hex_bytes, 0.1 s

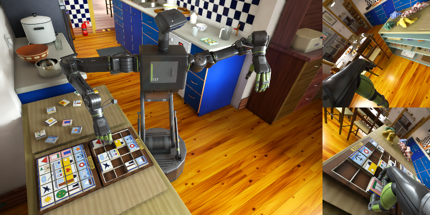R -254 791 700, 0 100 0, 49 0 -87, 27, tips 17 19 107, 17 76 108, 7 45 63, -10 43 56, -22 42 51. L 487 502 852, 0 100 0, -10 0 100, 96, tips 15 12 123, 21 -106 124, 4 -106 125, -13 -107 122, -28 -104 102. Base. Camera 813, 3 62 78, 100 -4 0

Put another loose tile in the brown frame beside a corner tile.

8007FF806800800800E088057C08137F9841813800800800800800800800800800800800800800800800000800800800800800800800800800800800800800800800800800800
